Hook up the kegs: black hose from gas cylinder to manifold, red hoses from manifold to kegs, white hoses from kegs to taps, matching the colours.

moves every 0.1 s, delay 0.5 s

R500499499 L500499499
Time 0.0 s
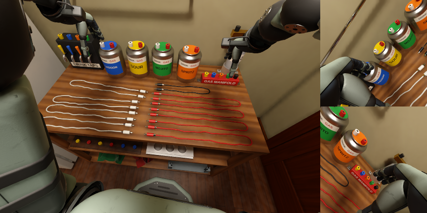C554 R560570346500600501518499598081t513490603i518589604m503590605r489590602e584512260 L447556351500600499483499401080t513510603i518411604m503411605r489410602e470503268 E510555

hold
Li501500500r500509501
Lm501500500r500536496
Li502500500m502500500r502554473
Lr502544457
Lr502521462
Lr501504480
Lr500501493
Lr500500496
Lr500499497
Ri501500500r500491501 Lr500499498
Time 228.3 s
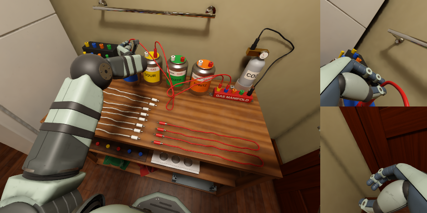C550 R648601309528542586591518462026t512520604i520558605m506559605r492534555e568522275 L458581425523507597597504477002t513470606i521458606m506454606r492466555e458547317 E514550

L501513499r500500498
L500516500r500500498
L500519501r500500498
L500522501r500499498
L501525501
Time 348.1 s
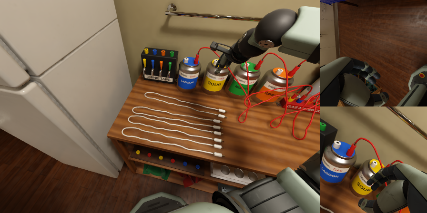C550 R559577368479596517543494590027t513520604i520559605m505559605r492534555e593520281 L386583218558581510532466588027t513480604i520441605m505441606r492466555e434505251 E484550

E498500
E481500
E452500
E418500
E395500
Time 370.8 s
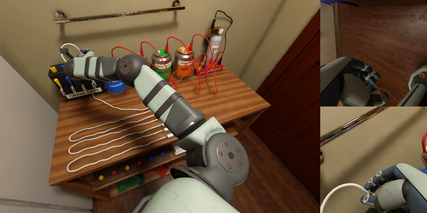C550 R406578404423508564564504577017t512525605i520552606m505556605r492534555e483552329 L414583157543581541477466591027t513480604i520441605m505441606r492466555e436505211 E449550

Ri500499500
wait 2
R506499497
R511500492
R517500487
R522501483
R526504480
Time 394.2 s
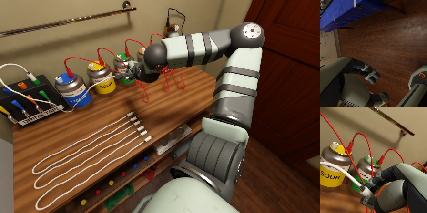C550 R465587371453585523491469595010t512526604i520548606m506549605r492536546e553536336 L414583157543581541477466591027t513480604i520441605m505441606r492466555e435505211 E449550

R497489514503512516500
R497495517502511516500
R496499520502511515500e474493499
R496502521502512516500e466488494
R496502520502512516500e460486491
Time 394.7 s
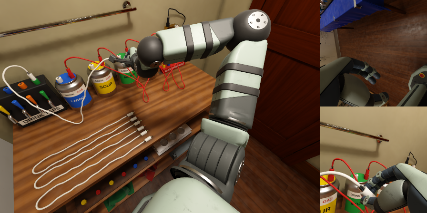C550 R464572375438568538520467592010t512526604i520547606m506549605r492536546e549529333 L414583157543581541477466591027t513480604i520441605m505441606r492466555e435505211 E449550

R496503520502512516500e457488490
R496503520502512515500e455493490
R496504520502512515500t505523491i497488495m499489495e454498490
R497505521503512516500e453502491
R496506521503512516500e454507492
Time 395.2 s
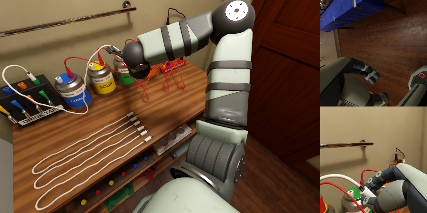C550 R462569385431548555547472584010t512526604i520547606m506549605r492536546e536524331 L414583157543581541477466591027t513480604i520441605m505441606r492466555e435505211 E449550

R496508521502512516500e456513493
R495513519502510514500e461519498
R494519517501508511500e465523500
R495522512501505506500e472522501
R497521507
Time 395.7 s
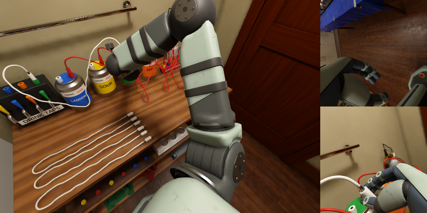C550 R460570395433528569568484572010t512526604i520547606m506549605r492536546e514521326 L414583157543581541477466591027t513480604i520441605m505441606r492466555e436505211 E449550

R499514503
hold
hold
Rt506524490m498489494
hold
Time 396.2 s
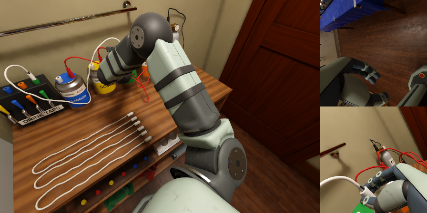C550 R457578406442510581581499558010t512526604i520548606m507549605r492536546e495530325 L414583157543581541477466591027t513480604i520441605m505441606r492466555e436505211 E449550

hold
hold
hold
hold
hold
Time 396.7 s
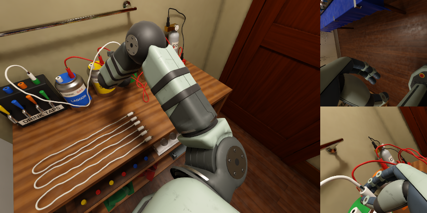C550 R456582407443510581582499558010t512526604i520548606m506549605r492536546e493533326 L414583157543581541477466591027t513480604i520441605m505441606r492466555e436505211 E449550

R495499506500500502500
R489500513500500503500t504523491m499490495
R483501520500500503500
R480501523500500503500
R482501521
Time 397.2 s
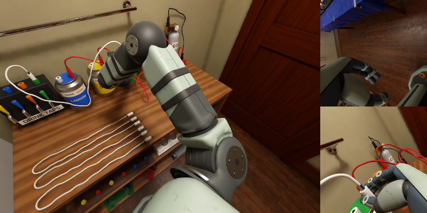C550 R456582407443510581582499558010t513526604i520548606m505549605r492536546e493533326 L414583157543581541477466591027t513480604i520441605m505441606r492466555e436505211 E449550

R486501517500500502500t502524491i497485494m500489495
R491500512
R495500508
R498500504
hold
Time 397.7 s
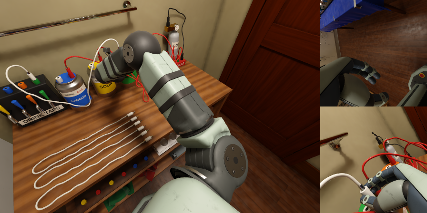C550 R449582416442507581582503558010t513526604i520548606m505549605r492536546e490538327 L414583157543581541477466591027t513480604i520441605m505441606r492466555e436505211 E449550

hold
hold
R500499499496501503500
R500499499493501505500
R501499499491501506500
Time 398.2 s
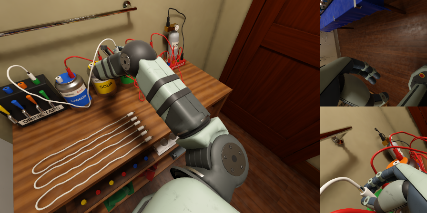C550 R445583421442507581582504558010t510525604i520547606m506549605r492536546e487544328 L414583157543581541477466591027t513480604i520441605m505441606r492466555e436505211 E449550

R502500499492501506500
R501500500495501504500
R501503500
R501504500
R501504499
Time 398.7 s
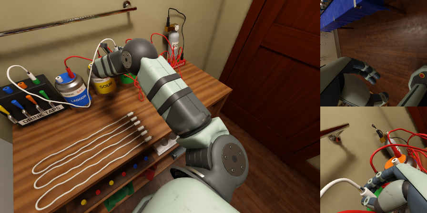C550 R445583421442509581582511557010t510525604i519546606m506549605r492536546e488543328 L414583157543581541477466591027t513480604i520441605m505441606r492466555e436505211 E449550

hold
hold
hold
R501503500498500500500t505526490i497486494m498487494
R501504500497500501500t506527489i497485494
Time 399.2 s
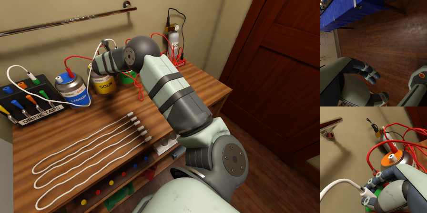C550 R445584421443512581582518555010t510525604i519546606m506549605r492536546e489541329 L414583157543581541477466591027t513480604i520441605m505441606r492466555e436505211 E449550

R501506500m498486493
R500507499
R500509499
R499509499
hold
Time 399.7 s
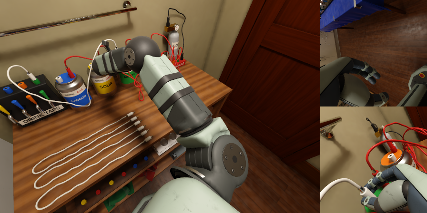C550 R445584421443512581582519555010t510526604i519547606m506549605r492536546e489542330 L414583157543581541477466591027t513480604i520441605m505441606r492466555e436505211 E449550

R500506499
hold
hold
R500502499
R500499499
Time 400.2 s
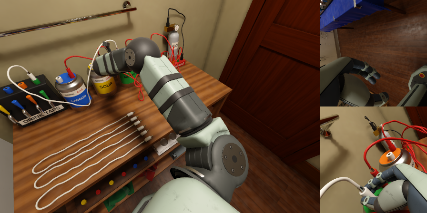C550 R445586422443512581581520554010t511525604i519547606m506549605r492536546e489543330 L414583157543581541477466591027t513480604i520441605m505441606r492466555e435505211 E449550

R501498499t504521493i499490496m499491496r500499502
R501499499t503507498i501502499m499501499r500498505
Rt502497500i501510499m500508500
Rt502495500i501511499m500508499r500499505
Rt502494500i500510499m499507499r500500505
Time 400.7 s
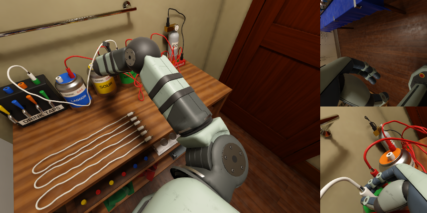C550 R445586422443512581581520554010t511525604i519547606m506549605r492536546e489542330 L414583157543581541477466591027t513480604i520441605m505441606r492466555e435505211 E449550

Ri500504500m499503500r500500504
hold
R501499499501500499500
R500498499504499496500i500499500m500499500
R499497498508499493500
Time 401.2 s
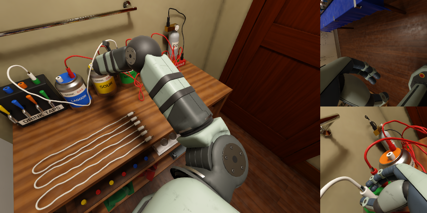C550 R445586421443513581581520554021t512522604i520556605m506556605r492534552e490542330 L414583157543581541477466591027t513480604i520441605m505441606r492466555e436505211 E449550

R499497498510499491500
R499497498510499491500
R500498498507499494500t501501501
R501498499
hold
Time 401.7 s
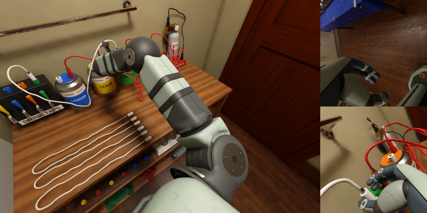C550 R445585421442512581582515556026t513520604i520558605m505558605r492534555e489542330 L414583157543581541477466591027t513480604i520441605m505441606r492466555e436505211 E449550

Rt500501500
Rt499502500
R501495500i500499500m500499500
R501489500
R501485499t500500499
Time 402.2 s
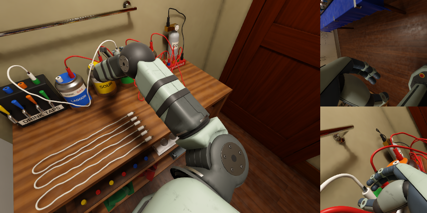C550 R445584421442509581582500558025t513520605i520558605m505558605r492534555e486545328 L414583157543581541477466591027t513480604i520441605m505441606r492466555e436505211 E449550

R501484499
R500489499
hold
hold
R501500500
Rt500503500i500496500m500496500
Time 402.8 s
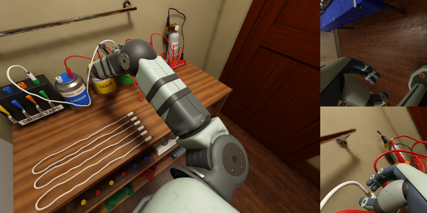C550 R444580421442509581582500558022t513523605i520557605m505557605r492534555e487543328 L414583157543581541477466591027t513480604i520441605m505441606r492466555e436505211 E449550

hold
Rt500503500i500496500m500495500
Rt500503500i500496500m500495500
Ri500496500m500495500
Rt500503500i500496500m500495500
Rt500503500i500496500m500495500
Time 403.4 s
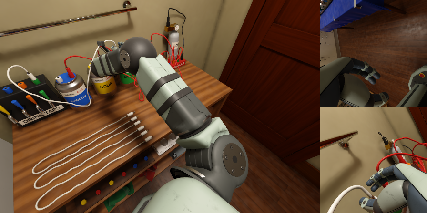C550 R444578421442509581582500558021t513523604i520556605m505556605r492534555e487541327 L414583157543581541477466591027t513480604i520441605m505441606r492466555e436505211 E449550

Ri500496500m500495500
Rt500503500i500495500m500495500
Rt500504500i500495500m500500499
Ri500495500m500501499
Rt500506500i500495499
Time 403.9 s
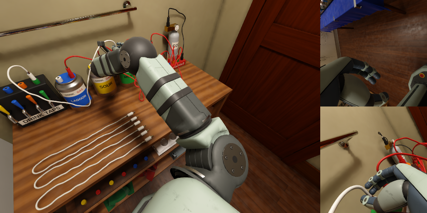C550 R444578421442509581582500558010t513527604i520550605m505548605r492534555e487541327 L414583157543581541477466591027t513480604i520441605m505441606r492466555e436505211 E449550

Rt500506500i500494499
Rt500504500
Rt500511497i497493498m500494498r500500499
Rt501522491i495489495m499489495r500500497
Rt503529486i494486493m499486493
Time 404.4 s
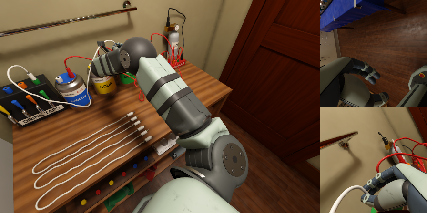C550 R444578421442509581582500558004t513529605i520544606m505547606r492534555e487541327 L414583157543581541477466591027t513480604i520441605m505441606r492466555e436505211 E449550

Rt502525489i495487494m499488494
R501504499r500500498
R501509499t503525489m500488494r500500498
R501512499t503527488m499487494r500500498
R501515500t503528487m500487493r500500498
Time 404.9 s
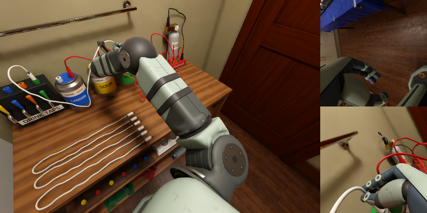C550 R444578421443509581582500558002t513530605i521542606m505546605r492534554e487541327 L414583157543581541477466591027t513480604i520441605m505441606r492466555e436505211 E449550

R500518501r500500498
R499522502i493488494r500500498
R498525501m504488494r500501498
R498525501
R499525500m501486493
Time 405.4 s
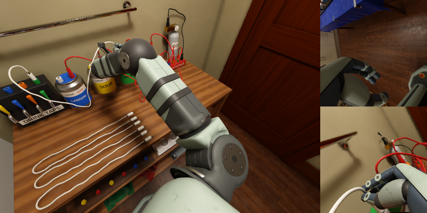C549 R444579421443507582582500558000t513530605i523540605m503546605r492534551e486542328 L414583157543581541477466591027t513480604i520441605m505441606r492466555e435505211 E449550

R499525501r500501499
R499525501i492483493
hold
R499524502
hold
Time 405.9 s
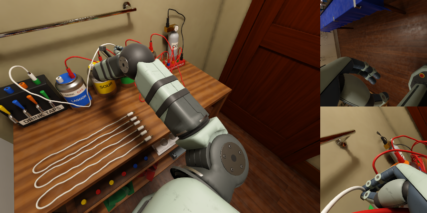C549 R444582422443506582582499557000t517532605i522542605m507547606r492535548e485546330 L413584157543580541477466591027t513480604i520441605m505441606r492466555e435505212 E449550

R499519502
R499514501
R499508501
R500503501
R500498501
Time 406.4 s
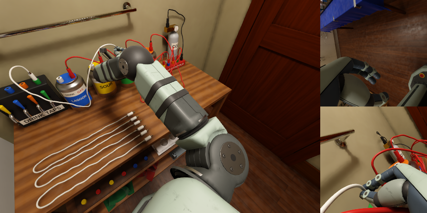C549 R444583422443505582582499557002t518532605i522544606m509548606r492536547e484547331 L414584158543580541477466591027t513480604i520441605m505441606r492466555e435505213 E449550

R500494500m496486493
R500492500t498521491i496488495m497490495r500500501
R501492500t496505497i499501499m498499498r500499504
Rt496492499i500512500m498509499r500498506
Rt496488500i499514499m499512500r500499505
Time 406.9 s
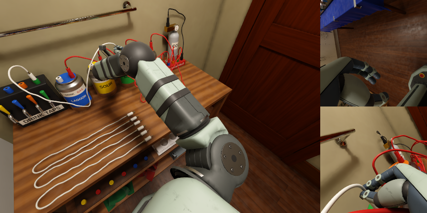C550 R444581421443508582582500557002t518531605i522545606m508547606r492536547e486544329 L414583157543581541477466591027t513480604i520441605m505441606r492466555e435505212 E449550

Rt498487500i499514499m499512500r500499505
Rt499493500i499506499m499506500
Rt500498500
Rm500499500
hold
